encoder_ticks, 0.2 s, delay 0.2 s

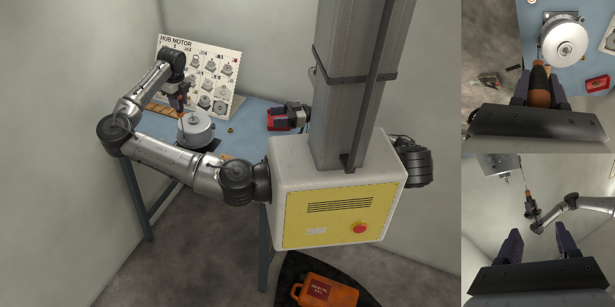R joints 47 28 -56 111 109 -33 -48, 452 60 1008, -2 100 0, -100 -2 0, 56. L joints 103 65 -89 99 98 -102 -98, 500 400 1071, 0 0 -100, 73 -68 0, 29. Torso joints 273. Base. Camera -666 279 1922, 72 -3 -69, -9 -100 -4
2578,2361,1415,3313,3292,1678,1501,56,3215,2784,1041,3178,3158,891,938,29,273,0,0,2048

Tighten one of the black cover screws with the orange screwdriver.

2579,2361,1415,3313,3292,1678,1502,56,3229,2783,1026,3176,3160,895,1582,24,273,0,0,2048
